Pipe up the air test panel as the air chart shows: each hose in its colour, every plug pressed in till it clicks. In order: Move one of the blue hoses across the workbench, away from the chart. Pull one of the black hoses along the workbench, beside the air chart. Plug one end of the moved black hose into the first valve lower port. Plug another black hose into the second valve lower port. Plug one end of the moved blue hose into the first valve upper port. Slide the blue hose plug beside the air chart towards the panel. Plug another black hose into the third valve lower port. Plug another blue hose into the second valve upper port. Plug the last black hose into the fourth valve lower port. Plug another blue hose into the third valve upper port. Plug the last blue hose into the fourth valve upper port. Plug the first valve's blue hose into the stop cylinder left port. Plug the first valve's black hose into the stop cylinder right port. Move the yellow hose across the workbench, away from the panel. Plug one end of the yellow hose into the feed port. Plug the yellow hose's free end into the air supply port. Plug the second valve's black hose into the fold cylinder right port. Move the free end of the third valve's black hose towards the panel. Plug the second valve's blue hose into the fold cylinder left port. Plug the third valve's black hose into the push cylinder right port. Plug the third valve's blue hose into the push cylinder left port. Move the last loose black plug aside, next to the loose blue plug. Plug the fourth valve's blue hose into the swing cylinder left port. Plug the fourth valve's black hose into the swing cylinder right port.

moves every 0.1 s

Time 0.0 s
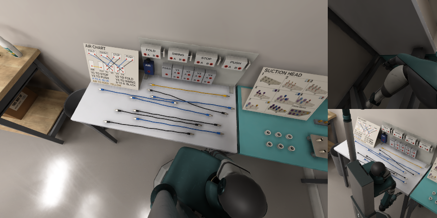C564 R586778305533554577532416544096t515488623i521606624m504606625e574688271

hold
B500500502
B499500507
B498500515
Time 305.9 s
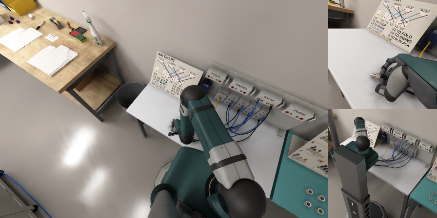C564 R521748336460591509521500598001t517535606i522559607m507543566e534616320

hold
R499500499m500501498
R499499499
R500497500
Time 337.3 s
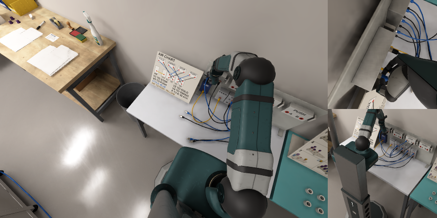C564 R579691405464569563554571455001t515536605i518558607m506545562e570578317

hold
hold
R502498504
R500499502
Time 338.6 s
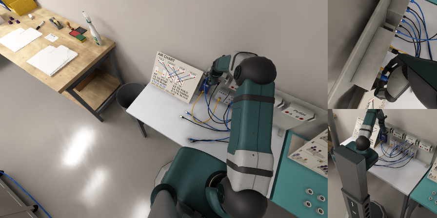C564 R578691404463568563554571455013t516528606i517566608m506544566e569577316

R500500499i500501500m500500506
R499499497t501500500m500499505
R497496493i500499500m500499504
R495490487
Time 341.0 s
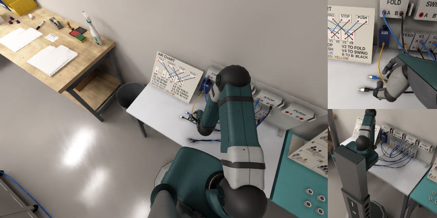C564 R552725347452582532568511573013t517527607i517566608m506543574e560593322

R492535482505490492500
R494526486504492494500
R496517491503495496500
R498509496501497498500
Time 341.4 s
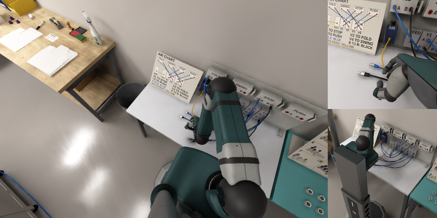C564 R550736341457584532559500581013t517527607i517566608m506543574e558609324

R499503498
hold
hold
R497502506500499500500t500502500
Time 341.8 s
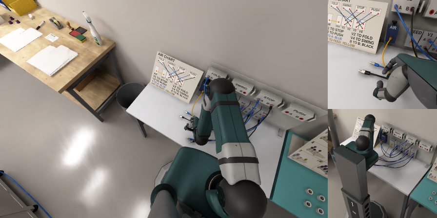C564 R549737341457585531558500581013t517527607i517566608m506543574e558609324

R493505512499497499500t500503499i500497499m500500499
R488509520498494497500t500503500i500497500m500501500
R485511525498493497500t500502499i500497499m500500499
R485513526498493497500t500499500i500500501m500500501
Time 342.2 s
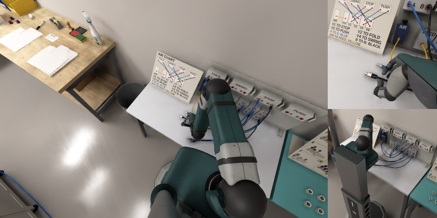C564 R545741348457587526552500585009t517530606i518564607m506544574e554610324

R487513522499494497500t500501499i500498499m500500499
R492514514499496498500t500499500i500500501m500500501
R496515506t500500501
R499512502
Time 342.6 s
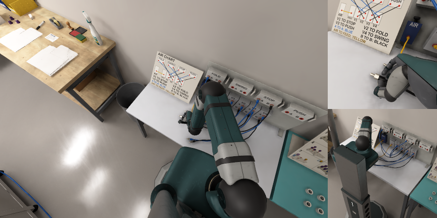C564 R541748355458588522547500588009t517530606i518564608m506543574e552614323

R500509500
hold
Rt500505500i500495500
hold
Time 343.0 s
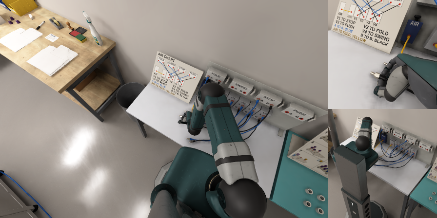C564 R541748355458588523547500588008t518531606i518563608m506543574e551616324

Ri501495500
R500502499t500500499i501498499
R500502499t500506496i501493496m500500498
Rt501512494i502488493m500500497
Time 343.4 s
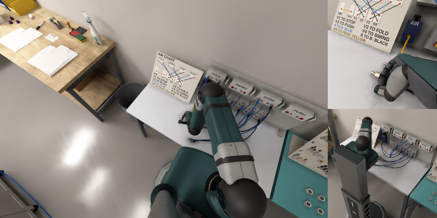C564 R541749355459588522547500588003t518533605i518559607m506544573e552616323

R500501499t501514494i502487493m500500497
Rt501514494i503487494m500500497
Rm500500497
Ri501487493m500500497
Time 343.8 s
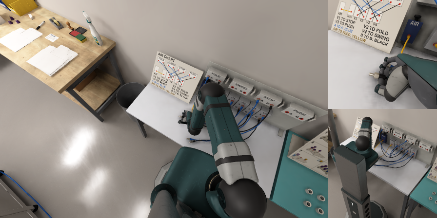C564 R541748355458588522547500588001t518534606i526557607m506544569e552616324

R500502499502503504500i495489494m500500497
R500503499504507507500
R500503498505508509500m500500497
R500503499506508509500i502487493m500500497
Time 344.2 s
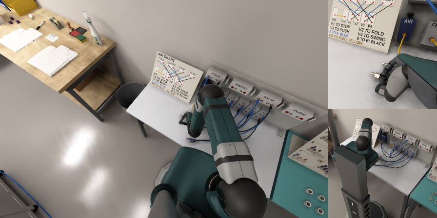C564 R541748355453582531555500584001t517534606i519558607m507544566e552619323

R500502499504505506500
R500500499t501513493m500501498
R501496498
R502490496i497489494
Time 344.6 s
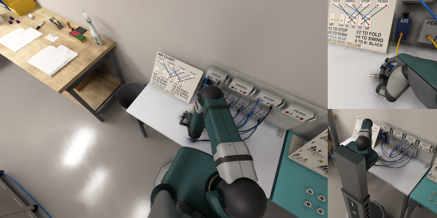C564 R541747354451580534557500582001t515535606i524557607m506545563e552620323

R503478493500501500500t503511493i497491495m500501499
R505469488499501500500t503507496i498494497
R508463480497502500500t502505497
R512462472494502499500t502507496i501492495
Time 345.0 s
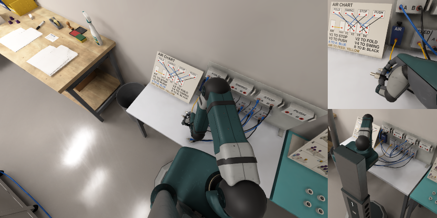C564 R543736349451581534559502581003t516534606i519558607m506545563e553609324

R515462465492503499500t501508496i501491495
R517464462491504499500t501510494i501489494
R522465461490506500500t501512493i501488493
R528466464491509500500t502513493i503487492
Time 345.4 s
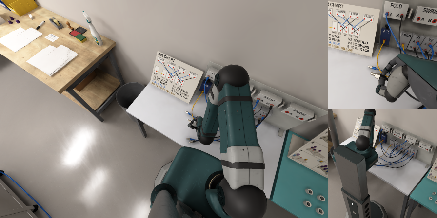C564 R553719332455585526565512575002t516534606i518558607m506545563e560590321

R539470471492514501500
R548474478494518502500t501513493
R555477483495522503500
R559479486496524504500
